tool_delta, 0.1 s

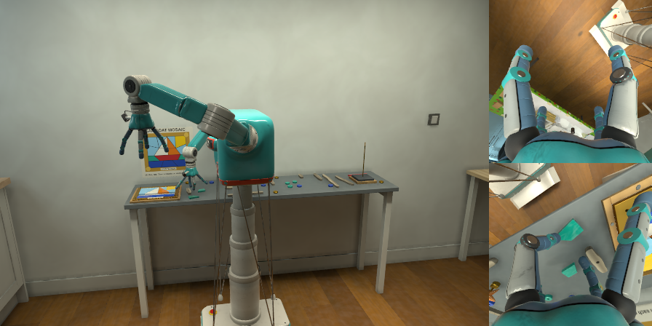R -328 670 1961, 0 100 1, -43 -1 90, 43, tips 0 -28 123, 95 0 109, 0 28 123, -93 0 111. L -343 253 1132, 0 100 0, -15 0 99, 126, tips 0 73 123, 73 0 123, 0 -73 123, -73 0 123. Base. Camera 738, -1 26 97, 100 2 0

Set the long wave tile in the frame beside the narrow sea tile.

R501498505500500501496t500503500i501500499m500497500r497500497 B500500500
